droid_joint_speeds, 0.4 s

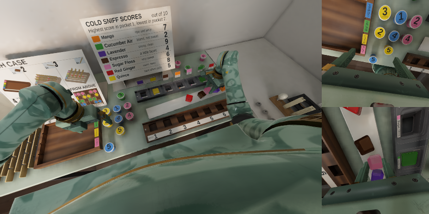R joints 20 24 11 95 143 146 21, 426 -425 39, 0 0 -100, 100 3 0, 37. L joints 46 47 -52 133 116 -139 123, 342 201 142, 0 0 -100, 0 -100 0, 110. Torso joints 338. Base. Camera 127 -19 574, 44 -14 -89, -30 -95 0

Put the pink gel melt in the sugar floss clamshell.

[0.06, 0.15, -0.12, 0.09, -0.01, 0.25, -0.02, 0.70, 0.00, 0.00, 0.00, 0.00, 0.00, 0.00, 0.00, 0.00, 0.000, 0.000, 0.000, 0.000]
